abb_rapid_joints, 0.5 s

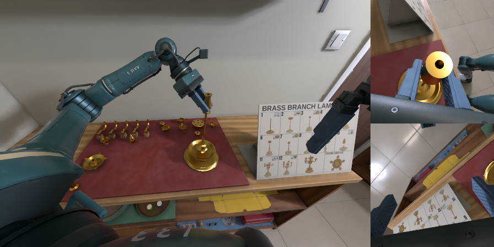R joints 139 43 -100 115 -48 97 -109, 320 -148 343, 0 0 -100, 0 100 0, 110. L joints 83 50 -60 97 -63 82 -39, 471 132 281, 2 -69 -73, -100 -2 0, 30. Torso joints 345. Base. Head 26 37. Camera 108 38 487, 72 35 -60, 44 -90 0
T_ROB_R: MoveAbsJ [138.8,42.6,-99.8,114.5,-47.8,97.2,-108.6], vmax, fine, tool0;
T_ROB_R: g_MoveTo 110.0;
T_ROB_L: MoveAbsJ [83.1,49.9,-59.8,96.9,-63.4,81.7,-38.9], vmax, fine, tool0;
T_ROB_L: g_MoveTo 30.3;
Set_torso [345.3];
Set_base [0.0,0.0,0.0];
Set_head [25.8,37.2];

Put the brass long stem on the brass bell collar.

T_ROB_L: MoveAbsJ [70.4,53.3,-65.4,100.6,-68.7,69.7,-48.0], vmax, fine, tool0;
T_ROB_L: g_MoveTo 0.0;
Set_base [-0.1,-0.1,0.0];
